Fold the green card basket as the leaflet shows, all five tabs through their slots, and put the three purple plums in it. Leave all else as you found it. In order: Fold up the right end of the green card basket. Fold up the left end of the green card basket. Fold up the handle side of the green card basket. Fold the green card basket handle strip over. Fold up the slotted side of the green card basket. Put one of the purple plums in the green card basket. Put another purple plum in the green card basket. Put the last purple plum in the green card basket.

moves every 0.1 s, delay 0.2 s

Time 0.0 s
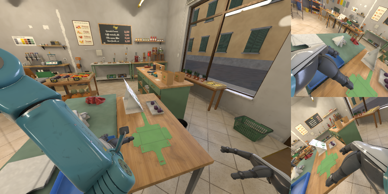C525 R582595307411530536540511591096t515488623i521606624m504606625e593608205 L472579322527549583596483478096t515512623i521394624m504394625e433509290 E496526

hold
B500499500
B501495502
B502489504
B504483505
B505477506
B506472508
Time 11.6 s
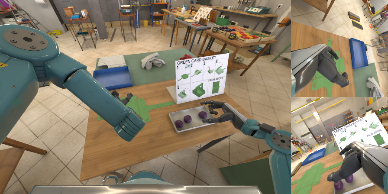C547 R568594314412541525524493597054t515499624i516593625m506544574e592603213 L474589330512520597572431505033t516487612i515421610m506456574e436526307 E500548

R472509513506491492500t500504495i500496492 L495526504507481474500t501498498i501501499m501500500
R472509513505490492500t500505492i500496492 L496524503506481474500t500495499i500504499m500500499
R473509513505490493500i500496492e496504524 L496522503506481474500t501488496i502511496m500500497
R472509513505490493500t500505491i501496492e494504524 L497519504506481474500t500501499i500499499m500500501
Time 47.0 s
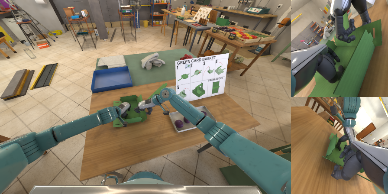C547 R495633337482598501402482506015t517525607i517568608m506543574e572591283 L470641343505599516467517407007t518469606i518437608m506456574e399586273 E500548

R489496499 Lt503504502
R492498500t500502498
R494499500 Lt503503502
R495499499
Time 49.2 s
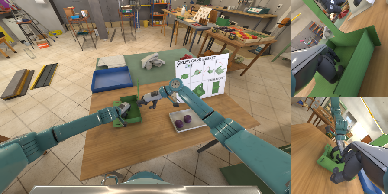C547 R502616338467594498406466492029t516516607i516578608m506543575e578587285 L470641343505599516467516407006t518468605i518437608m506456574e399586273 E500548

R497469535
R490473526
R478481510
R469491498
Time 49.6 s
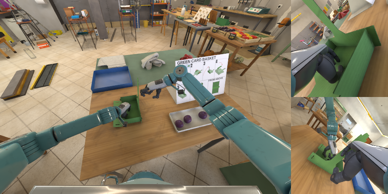C547 R505604349466594497407466491029t516516607i516578608m506543575e574577294 L470641343505599516467517407006t518468605i518437608m506456574e399586273 E500548

R469498494500500500500
R472505494
R474510495 Lt503503502
R478514496
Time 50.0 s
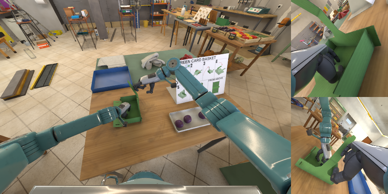C547 R494599351466594497406466490029t516516607i516578608m506543575e566573297 L470641343505599516467517407006t518468605i518437608m506456574e399586273 E500548

R483516498
R488516498 L500505498502500499500t502502502
R492514499 L499498497503500499500
R497510500 L488492495503496499500
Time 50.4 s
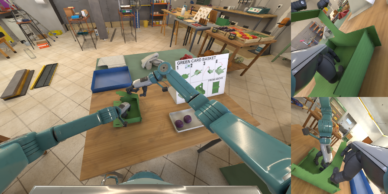C547 R485604349466594497406466491029t516516607i516578608m506543575e560575297 L470641343505599516467517407007t518469605i518437608m506456574e399586273 E500548

R499505500i500499500 L471487495500490499500
L458486494496486499500t499499500
L453486494494485500500t498499500e475482489
L453486494494485501500e476480490
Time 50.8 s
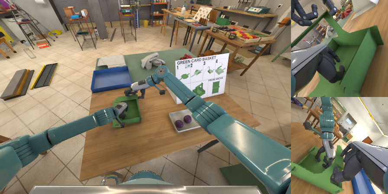C547 R483608348466594497407466491029t516516607i516578608m506543575e558576296 L467639341506598518470519406008t520470606i518437608m506456574e394585269 E500548

Rt499500500 L454486495494485501500t499499500e478480490
L454486495494485500500
L453486495494485500500
L454487495494485501500
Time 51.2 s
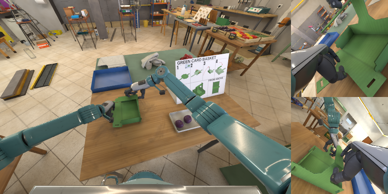C547 R483608348466594497407466491029t516516607i516577608m506543575e559576296 L445632338502599510494510401008t518469607i518437608m506456574e385577264 E500548

Ri500501500 L454487495494485501500
L464489496495489501500
L481494498
hold
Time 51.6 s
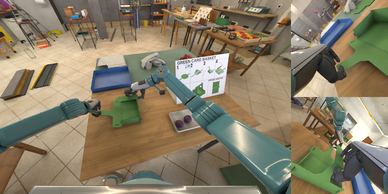C547 R483608348466594497407466491029t516516607i516577608m506543575e559576296 L426626336500600502515502401007t518469607i518437608m506456574e377569259 E500548

L500501500500499500500
Ri500499500
L501500500500500500500
hold
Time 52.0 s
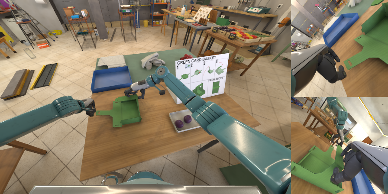C547 R483608348466594497407466491029t516516607i516578608m506543575e559576296 L421625335500600500520500402007t518469607i518437608m506456574e375567258 E500548

hold
R500500499
hold
hold
R500500500
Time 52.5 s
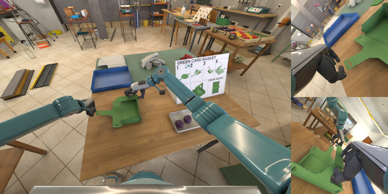C547 R483608348466594497406466491029t516516607i516577608m506543575e559576296 L421625335500600500520500402007t518469607i518437608m506456574e375567258 E500548

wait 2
L495516499
L492529498
L501527499
L514512503
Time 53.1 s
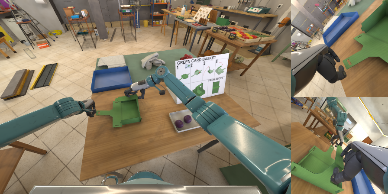C547 R483608348466594497406466491029t516516607i516577608m506543575e559576296 L420629335500600500520500402007t518469607i518437608m506456574e375567258 E500548

R500501500i500501500 L519493504e507505511
L517479504e504498512
L516473503
L518472504
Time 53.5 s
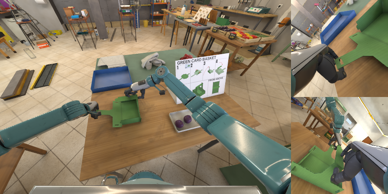C547 R483608348466594497406466491029t516516607i516577608m506543575e559576296 L425631336500600500520500402007t518469607i518437608m506456574e378571259 E500548

Rt501500500 L524471505500500498500
L530470507501500496500m500500501
L533475507502500492500
L534482507502500488500
